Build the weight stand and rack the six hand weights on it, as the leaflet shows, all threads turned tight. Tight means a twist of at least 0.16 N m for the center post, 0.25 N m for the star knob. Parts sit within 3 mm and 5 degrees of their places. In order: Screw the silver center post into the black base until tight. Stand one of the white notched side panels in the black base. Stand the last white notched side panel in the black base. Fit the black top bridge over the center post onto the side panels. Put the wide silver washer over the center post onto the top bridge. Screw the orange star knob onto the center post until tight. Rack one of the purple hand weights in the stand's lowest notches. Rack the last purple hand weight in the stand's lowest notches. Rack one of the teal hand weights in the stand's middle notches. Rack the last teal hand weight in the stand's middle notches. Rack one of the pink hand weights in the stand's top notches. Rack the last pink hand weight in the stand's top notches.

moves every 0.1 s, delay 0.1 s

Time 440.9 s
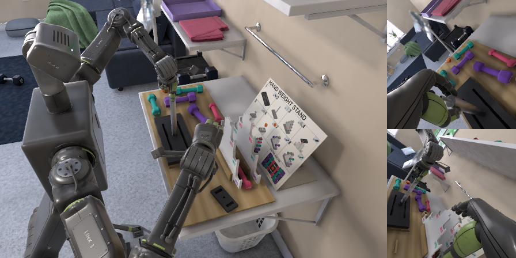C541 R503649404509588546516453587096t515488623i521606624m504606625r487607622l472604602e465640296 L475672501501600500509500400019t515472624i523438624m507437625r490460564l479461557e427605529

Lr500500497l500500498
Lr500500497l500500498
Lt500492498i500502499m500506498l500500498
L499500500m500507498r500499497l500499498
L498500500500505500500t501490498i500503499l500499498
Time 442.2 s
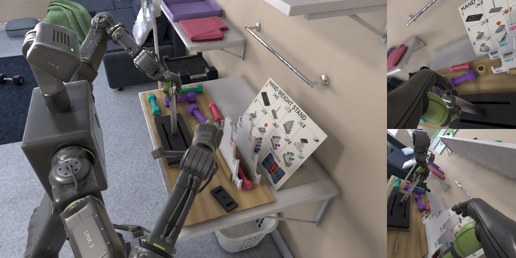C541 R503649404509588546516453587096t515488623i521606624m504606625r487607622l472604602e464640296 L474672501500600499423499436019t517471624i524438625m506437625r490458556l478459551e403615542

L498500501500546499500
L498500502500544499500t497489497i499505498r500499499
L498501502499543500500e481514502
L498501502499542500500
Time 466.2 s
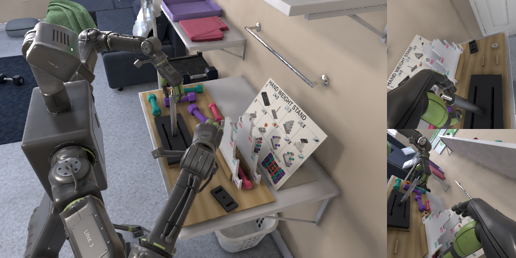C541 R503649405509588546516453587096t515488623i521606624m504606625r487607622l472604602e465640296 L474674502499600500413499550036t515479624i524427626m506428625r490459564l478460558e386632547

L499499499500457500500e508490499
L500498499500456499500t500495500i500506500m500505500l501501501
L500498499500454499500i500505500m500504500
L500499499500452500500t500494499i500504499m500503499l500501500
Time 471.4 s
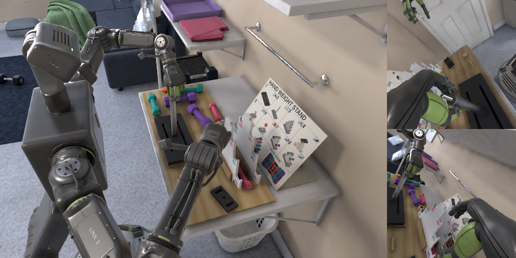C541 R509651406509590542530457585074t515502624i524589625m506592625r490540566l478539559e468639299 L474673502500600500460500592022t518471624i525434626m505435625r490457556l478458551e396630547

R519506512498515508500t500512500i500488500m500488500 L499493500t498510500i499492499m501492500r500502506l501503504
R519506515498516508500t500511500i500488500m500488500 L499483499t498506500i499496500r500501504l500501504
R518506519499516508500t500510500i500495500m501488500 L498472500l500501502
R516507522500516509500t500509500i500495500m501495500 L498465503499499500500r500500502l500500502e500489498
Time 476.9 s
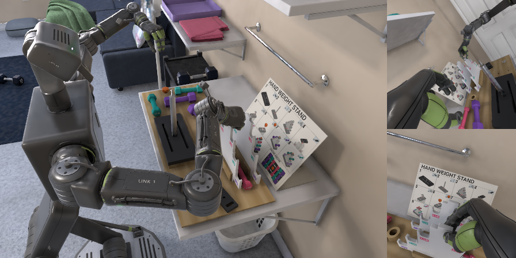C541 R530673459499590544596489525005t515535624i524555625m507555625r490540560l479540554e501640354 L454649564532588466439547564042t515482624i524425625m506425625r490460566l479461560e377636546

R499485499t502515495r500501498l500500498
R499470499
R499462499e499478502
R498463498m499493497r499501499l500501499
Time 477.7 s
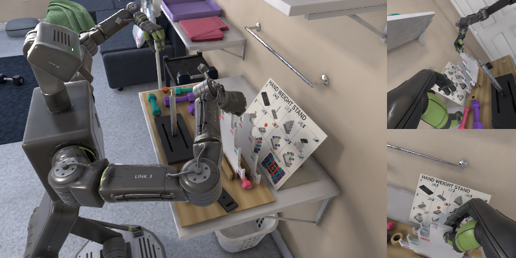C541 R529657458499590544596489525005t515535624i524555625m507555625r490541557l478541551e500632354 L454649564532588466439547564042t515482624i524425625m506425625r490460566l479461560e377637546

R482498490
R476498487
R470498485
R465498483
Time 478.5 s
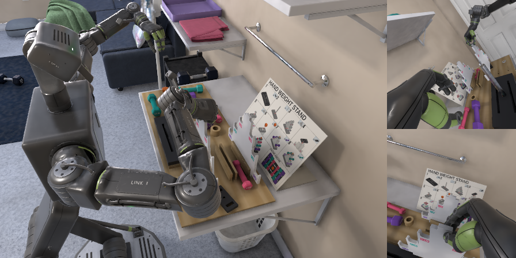C541 R502657447499590544596489525005t515535624i524555625m507555625r490542556l478542551e499629345 L454649564532588466439547564042t515482624i524425625m506425625r490460566l479461560e377637546

R453498496
R455498503
R459498512
R463499520e500486547
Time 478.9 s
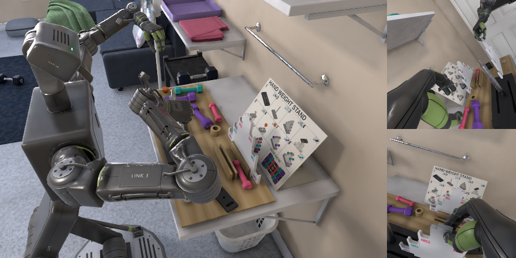C541 R482657446499590544596489525005t515535624i524555625m507555625r490542556l478542551e499626352 L454649564532588466439547564042t515482624i524425625m506425625r490460566l479461560e377637546

R469499529e497486551
R475498535500500501500e494490552
R481499540e491493550
R486500543
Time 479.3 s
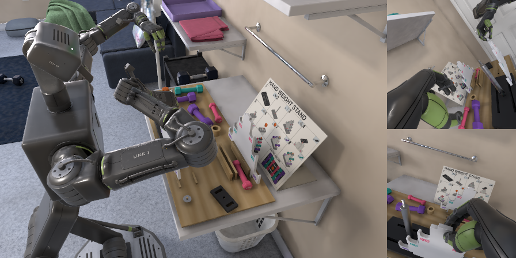C541 R469657461498590543596490525005t515535624i524555625m507555625r490542556l478542551e498620374 L454649564532588466439547564042t515482624i524425625m506425625r490460566l479461560e377637546

R490501544500499500500
R493500543e485493537
R495501540e481482531
R497500535e480479526
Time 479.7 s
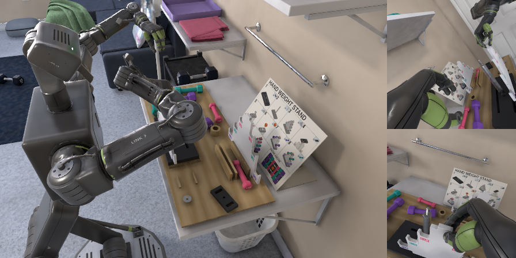C541 R465659481498591542596490526005t515535624i524555625m507555625r490542556l478542551e493618392 L455649564532588466439547564042t515482624i524425625m506425625r490460566l479461560e377637546

R498500528e484488521
R499500522e489498518
R500501515e493503514
R500501510e495503510
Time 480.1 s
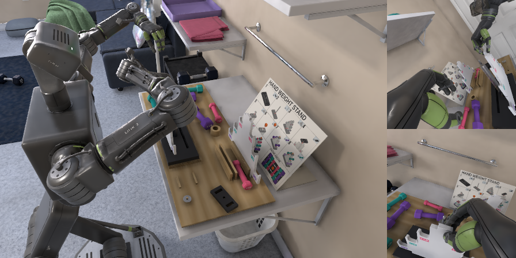C541 R464660494498591542596490526005t515535624i524555625m507555625r490542556l478542551e486613402 L454649564532588466439547564042t515482624i524425625m506425625r490460566l479461560e377637546

R500501506e495501508
R499500502e497501505
hold
hold
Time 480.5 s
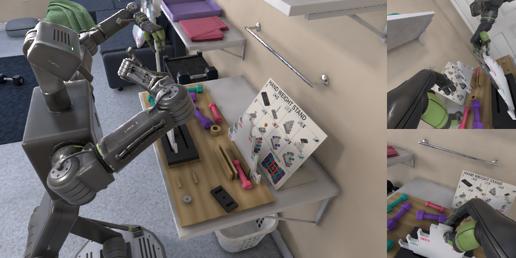C541 R465662497498590543596490526005t515535624i524555625m507555625r490542556l478542551e484614405 L455649564532588466439547564042t515482624i524425625m506425625r490460566l479461560e377637546

Rt503516495r500501499
hold
hold
R499499498
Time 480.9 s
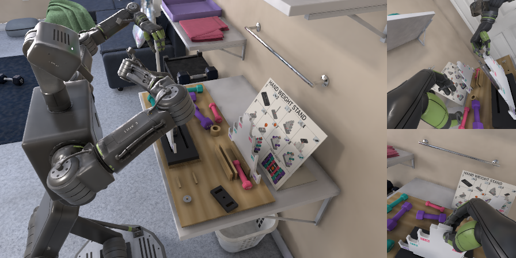C541 R465662496498590543596490526005t516535624i524555625m507555625r490543556l478542551e484614405 L454649564532588466439547564042t515482624i524425625m506425625r490460566l479461560e377637546

R499500498500501500500
R499500498
R499500498
R499500497
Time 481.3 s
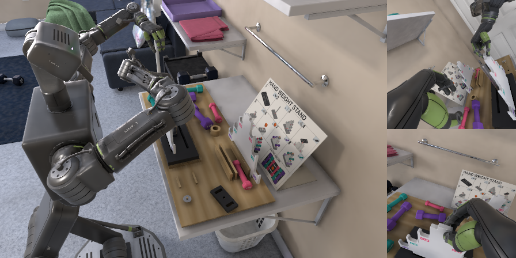C541 R465662496498590543596490525005t516535624i524555625m507555625r490543556l478542551e484614405 L454649564532588466439547564042t515482624i524425625m506425625r490460566l479461560e377637546

R499500497499501500500
R499500497
R499500498
R499501499
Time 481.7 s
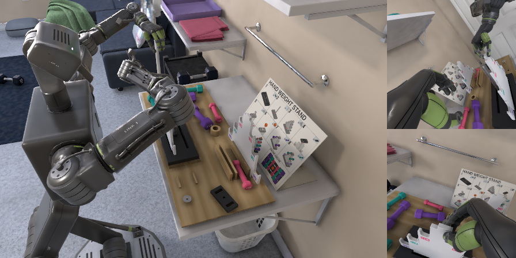C541 R465664496498591542597491524005t516535624i524555625m507555625r490543556l478542551e484615406 L455649564532588466439547564042t515482624i524425625m506425625r490460566l479461560e377637546

R498502499
R498503500
R499503500
R498501501
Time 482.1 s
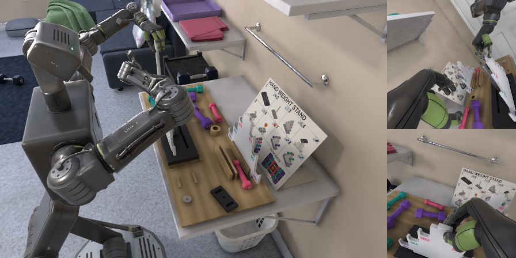C541 R464665497498591542597491524005t516535624i524555625m507555625r490543556l478542551e484616406 L454649564532588466439547564042t515482624i524425625m506425625r490460566l479461560e377637546

R496501502
R496500503
R496501503
R496503502
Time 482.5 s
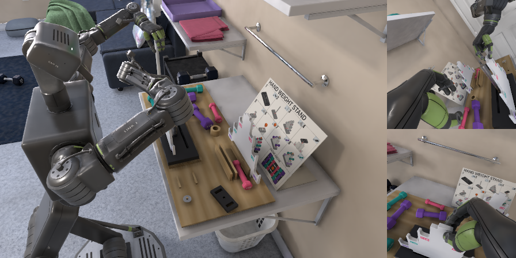C541 R464666498498591542597491524005t516535624i524555625m507555625r490543556l478542551e483616408 L454649563532588466439547564042t515482624i524425625m506425625r490460566l479461560e377637546

R500498498
hold
hold
hold
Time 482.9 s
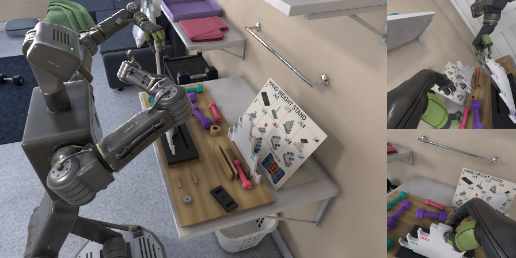C541 R464665498498591542597491524005t516535624i524555625m507555625r490543556l478542551e483616408 L454649564532588466439547564042t515482624i524425625m506425625r490460566l479461560e377637546

hold
hold
R499496498
R499494499
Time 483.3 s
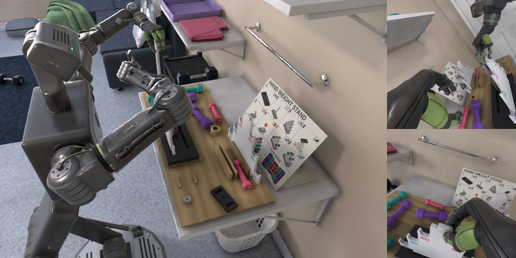C541 R463665498498591542597491524005t516535624i524555625m507555625r490543556l478542551e483616408 L454649564532588466439547564042t515482624i524425625m506425625r490460566l479461560e377637546

R500492499
R499491498
R499491497
R499492498
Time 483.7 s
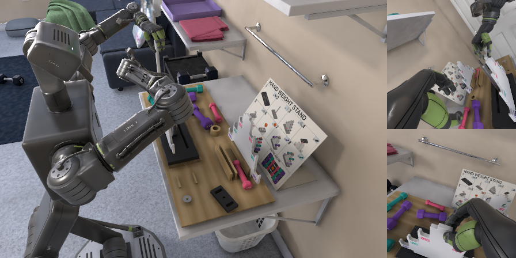C541 R463663498498591542597491524005t516535624i524555625m507555625r490543556l478542551e483615407 L455649564532588466439547564042t515482624i524425625m506425625r490460566l479461560e377637546

hold
hold
hold
hold
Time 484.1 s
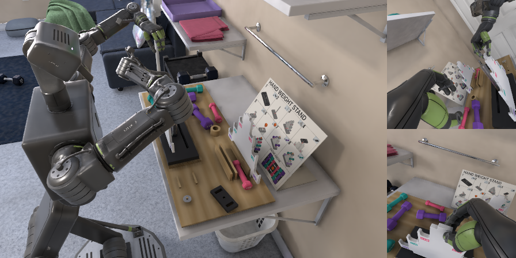C541 R463662498498591542597491524005t516535624i524555625m507555625r490543556l478542551e483615407 L454649564532588466439547564042t515482624i524425625m506425625r490460566l479461560e377637546

R500498497
R500499497
R500499497
R499499496
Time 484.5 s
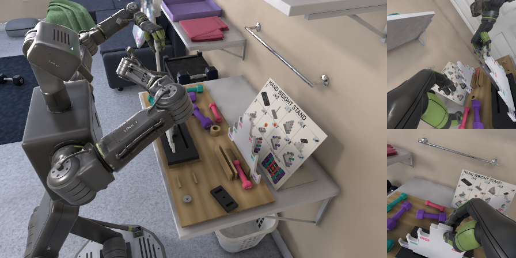C541 R464662498498591542597491524005t516535624i524555625m507555625r490543556l478542551e483615407 L455649564532588466439547564042t515482624i524425625m506425625r490460566l479461560e377637546

R499499496500499500500
R500499496
R500499496
R500499496
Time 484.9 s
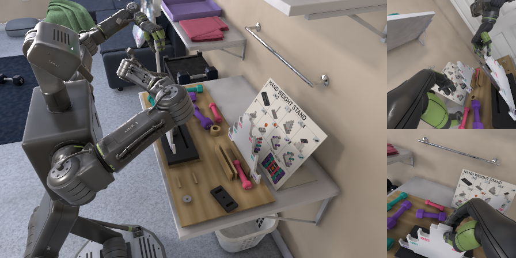C541 R464663497498591541596491525005t516535624i524555625m507555625r490543556l478542551e484615406 L454649564532588466439547564042t515482624i524425625m506425625r490460566l479461560e377637546

R500499496500499500500
R499499496
R499499497
R499500498
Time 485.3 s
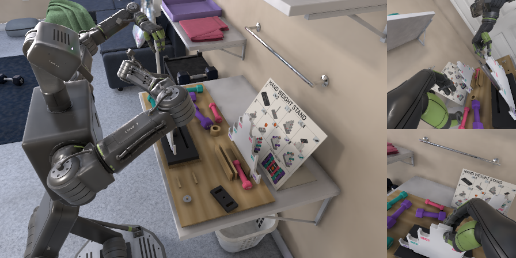C541 R464663496497591541596491526005t516535624i524555625m507555625r490543556l478542551e485615405 L455649564532588466439547564042t515482624i524425625m506425625r490460566l479461560e377637546

R499502499
R498503500
R498502500500500499500
R498501501
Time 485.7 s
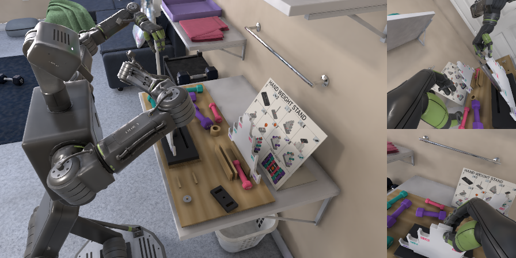C541 R464665496498591541596491526005t516535624i524555625m507555625r490543556l478542551e485616406 L454649564532588466439547564042t515482624i524425625m506425625r490460566l479461560e377637546

R498500502
R498500502
R498499503
R498500502
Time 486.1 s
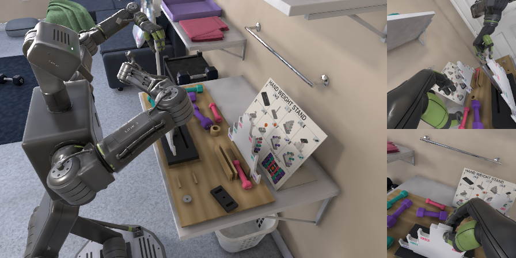C541 R463666498498591541596490526005t516535624i524555625m507555625r490543556l478542551e484617407 L454649564532588466439547564042t515482624i524425625m506425625r490460566l479461560e377637546

R498501500
R499501497
R500501496
R501502495
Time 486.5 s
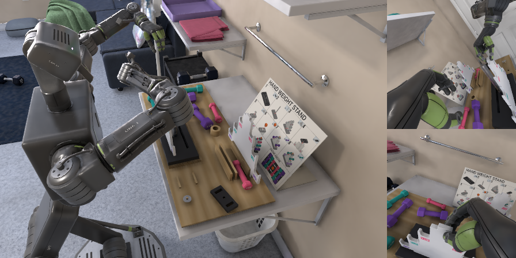C541 R463668498498591541596490526005t516535624i524555625m507555625r490543556l478542551e483618408 L454649564532588466439547564042t515482624i524425625m506425625r490460566l479461560e377637546

R501502495e500499500
R501502495e500499500
R500502495e500501500
R500502495
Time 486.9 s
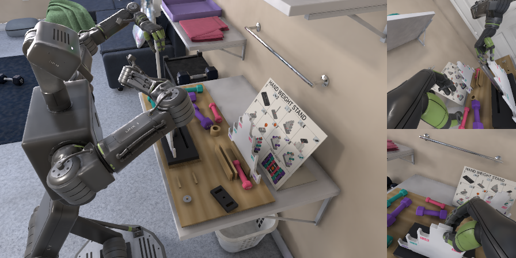C541 R464670497498591541596490526005t516535624i524555625m507555625r490543556l478542551e484618407 L455649564532588466439547564042t515482624i524425625m506425625r490460566l479461560e377636546

R501502495t503517494i498494498
R501502495e503509500
hold
hold
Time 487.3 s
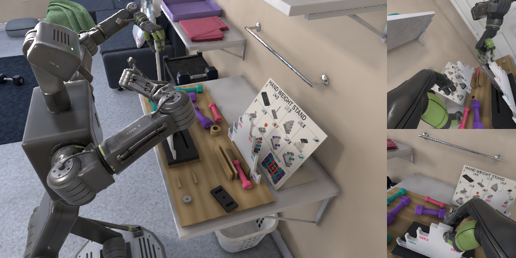C541 R464671496498591541596490526005t516536624i523556626m507556625r490543556l478542551e485620406 L454649564532588466439547564042t515482624i524425625m506425625r490460566l479461560e377637546

hold
Rt502511496i499495498m499495497
Rt500503499i500498499m500498499
R499498498t500499500i500501500m500501500
R499497498t500497500i500504500m500503500
Rt500496500i500505500m500505500
R500496497
